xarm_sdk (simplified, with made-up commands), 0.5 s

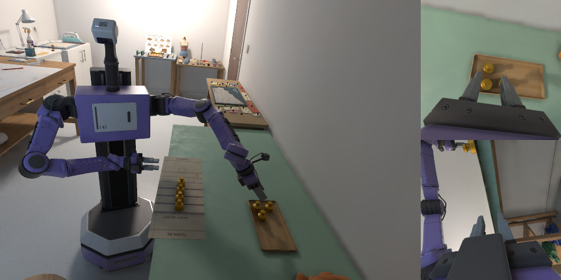R 259 174 1, 32 95 0, 0 0 -100, 30. L 698 501 99, 21 57 -79, 94 -34 0, 43. Base. Camera 1341 -47 715, -81 38 -45, 37 92 11
right.set_servo_cartesian([259.0, 174.2, 0.5, -89.9, 0.2, -18.4])
right.set_gripper_position(271)
left.set_servo_cartesian([698.2, 501.3, 98.9, 179.9, -37.4, 70.0])
left.set_gripper_position(384)
base.move(0.0, 0.0, 0.0)

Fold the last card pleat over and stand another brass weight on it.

right.set_servo_cartesian([258.5, 174.4, 0.4, -89.9, 0.2, -18.4])
left.set_servo_cartesian([698.1, 501.9, 79.2, 179.9, -37.4, 70.0])
